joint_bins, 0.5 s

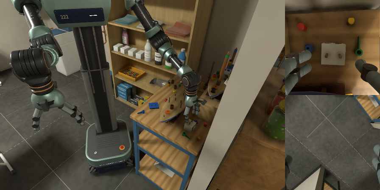R joints 46 -18 63 -13 -110 -82, 615 -88 353, 0 0 -100, 0 100 0, 126, tips 0 -75 146, 12 74 147, -12 74 147. L joints 8 32 63 28 -65 111, 463 531 102, 16 12 -98, 56 -83 -1, 71, tips 0 46 146, 12 -42 147, -12 -42 147. Torso joints 931. Base. Camera 1058 108 785, -77 17 -62, 22 98 0

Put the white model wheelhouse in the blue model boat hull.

128 128 128 128 128 128 255 128 128 128 128 128 128 128 128 128 131 126 119 127 134 127 146 128 128 128 128 126 128 128 126 128 128 128 128 128
